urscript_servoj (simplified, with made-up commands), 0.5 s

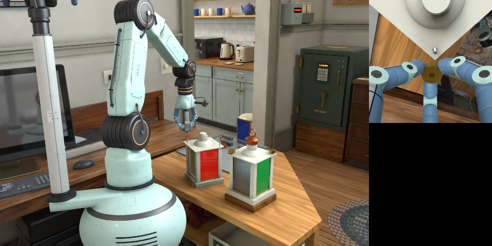R joints 42 8 120 8 46 -161, 284 -258 226, 1 0 -100, -41 91 -1, 18, tips 0 -16 146, 16 9 146, -14 8 146. Torso joints 272. Base. Camera -1111 24 693, 94 -19 -30, -20 -98 -3
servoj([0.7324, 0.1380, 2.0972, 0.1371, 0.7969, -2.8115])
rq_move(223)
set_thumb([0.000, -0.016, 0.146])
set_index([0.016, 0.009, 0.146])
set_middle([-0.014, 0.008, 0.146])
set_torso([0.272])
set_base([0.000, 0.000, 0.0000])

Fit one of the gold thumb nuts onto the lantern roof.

servoj([0.7380, 0.1431, 2.1173, 0.1361, 0.7796, -2.8402])
rq_move(249)
set_thumb([0.000, -0.005, 0.141])
set_index([0.001, -0.001, 0.137])
set_middle([0.001, 0.001, 0.138])
